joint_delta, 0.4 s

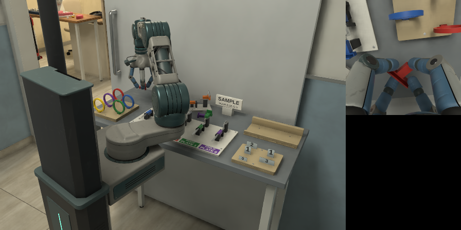R joints 24 -82 38 68 1 74 9, 466 336 112, 1 0 -100, 67 74 1, 29, tips 0 -24 157, 26 0 160, 0 24 157, -25 0 159. Torso joints 573. Base. Camera -541 -725 682, 68 58 -45, 65 -76 1

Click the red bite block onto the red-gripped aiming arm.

R662406411616500475264499t500500500i495500498m500500501r506500498 B500500500
